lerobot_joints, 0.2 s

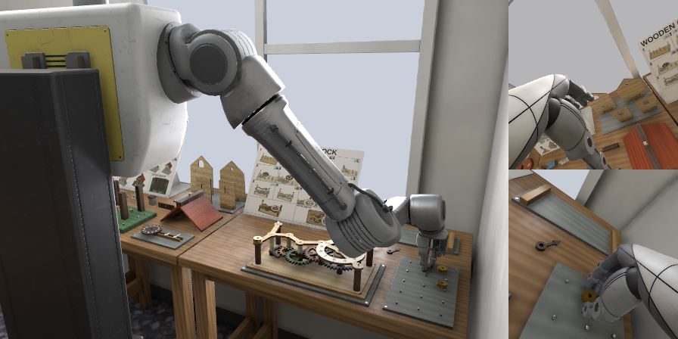R joints 3 40 0 72 32 -43 14, 535 -649 17, 0 0 -100, 94 -35 0, 19, tips 15 30 134, 26 66 136, 7 65 136, -11 43 71. L joints 80 66 -88 123 47 -65 88, 649 201 370, 0 0 -100, -100 0 0, 104, tips 9 10 133, 25 -112 135, 6 -113 135, -11 -113 131. Torso joints 911. Base. Camera -565 -525 607, 90 32 -29, 33 -94 -2
{"right_j1.pos": 3.4, "right_j2.pos": 39.7, "right_j3.pos": -0.2, "right_j4.pos": 71.9, "right_j5.pos": 31.6, "right_j6.pos": -42.8, "right_j7.pos": 14.2, "right_grip.pos": 19, "right_thumb_x.pos": 15.2, "right_thumb_y.pos": 30.0, "right_thumb_z.pos": 134.4, "right_index_x.pos": 25.5, "right_index_y.pos": 66.2, "right_index_z.pos": 135.9, "right_middle_x.pos": 6.5, "right_middle_y.pos": 64.9, "right_middle_z.pos": 135.7, "right_ring_x.pos": -10.6, "right_ring_y.pos": 43.1, "right_ring_z.pos": 70.9, "left_j1.pos": 79.6, "left_j2.pos": 66.3, "left_j3.pos": -88.3, "left_j4.pos": 122.7, "left_j5.pos": 46.7, "left_j6.pos": -65.5, "left_j7.pos": 87.5, "left_grip.pos": 100, "left_thumb_x.pos": 8.8, "left_thumb_y.pos": 9.9, "left_thumb_z.pos": 133.1, "left_index_x.pos": 24.9, "left_index_y.pos": -112.5, "left_index_z.pos": 134.8, "left_middle_x.pos": 6.5, "left_middle_y.pos": -112.5, "left_middle_z.pos": 135.3, "left_ring_x.pos": -11.4, "left_ring_y.pos": -113.2, "left_ring_z.pos": 131.3, "t1.pos": 910.6, "forward.pos": 0.0, "left.pos": 0.0, "turn_left.pos": 0.0}

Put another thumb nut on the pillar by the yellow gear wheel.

{"right_j1.pos": 3.4, "right_j2.pos": 39.7, "right_j3.pos": -0.2, "right_j4.pos": 71.8, "right_j5.pos": 31.6, "right_j6.pos": -42.8, "right_j7.pos": 14.2, "right_grip.pos": 3, "right_thumb_x.pos": 16.2, "right_thumb_y.pos": 40.7, "right_thumb_z.pos": 132.3, "right_index_x.pos": 24.6, "right_index_y.pos": 60.7, "right_index_z.pos": 134.4, "right_middle_x.pos": 6.5, "right_middle_y.pos": 62.4, "right_middle_z.pos": 134.1, "right_ring_x.pos": -10.6, "right_ring_y.pos": 43.1, "right_ring_z.pos": 69.5, "left_j1.pos": 79.6, "left_j2.pos": 66.3, "left_j3.pos": -88.3, "left_j4.pos": 122.7, "left_j5.pos": 46.7, "left_j6.pos": -65.5, "left_j7.pos": 87.5, "left_grip.pos": 100, "left_thumb_x.pos": 8.8, "left_thumb_y.pos": 9.9, "left_thumb_z.pos": 133.1, "left_index_x.pos": 24.9, "left_index_y.pos": -112.5, "left_index_z.pos": 134.8, "left_middle_x.pos": 6.5, "left_middle_y.pos": -112.5, "left_middle_z.pos": 135.3, "left_ring_x.pos": -11.4, "left_ring_y.pos": -113.2, "left_ring_z.pos": 131.3, "t1.pos": 910.6, "forward.pos": -0.1, "left.pos": 0.0, "turn_left.pos": 0.0}
